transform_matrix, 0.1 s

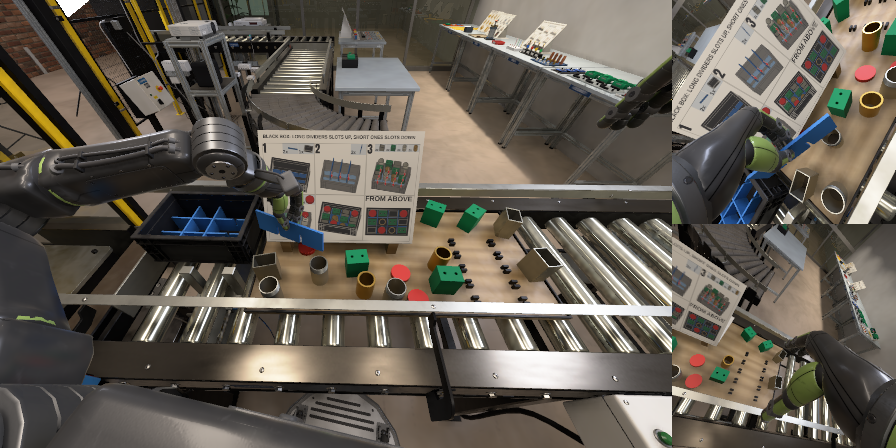R 404 -295 436, 0 0 -100, 100 0 0, 96, tips 15 -12 123, 21 106 124, 4 106 125, -13 107 122, -28 104 102. L 420 177 196, -13 5 -99, -93 34 13, 0, tips 16 -39 124, 24 -55 125, 6 -54 125, -10 -43 56, -22 -42 51. Base. Head 10 47. Camera 101 12 558, 67 12 -73, 17 -98 0
right matrix: 0.001 1.000 -0.002 0.404 1.000 -0.001 0.002 -0.295 0.002 -0.002 -1.000 0.436; gripper: 0.096; thumb: 0.015 -0.012 0.123; index: 0.021 0.106 0.124; middle: 0.004 0.106 0.125; ring: -0.013 0.107 0.122; little: -0.028 0.104 0.102
left matrix: -0.343 -0.931 -0.126 0.420 -0.940 0.340 0.045 0.177 0.001 0.134 -0.991 0.196; gripper: 0.000; thumb: 0.016 -0.039 0.124; index: 0.024 -0.055 0.125; middle: 0.006 -0.054 0.125; ring: -0.010 -0.043 0.056; little: -0.022 -0.042 0.051
base: 0.000 0.000 0.000
head: 0.175 0.819

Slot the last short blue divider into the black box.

right matrix: 0.001 1.000 -0.001 0.403 1.000 -0.001 0.000 -0.293 0.000 -0.001 -1.000 0.436
left matrix: -0.470 -0.876 -0.110 0.437 -0.883 0.467 0.055 0.221 0.003 0.123 -0.992 0.190; thumb: 0.017 -0.050 0.120; index: 0.023 -0.050 0.123; middle: 0.005 -0.045 0.120; ring: -0.011 -0.042 0.056; little: -0.021 -0.041 0.052
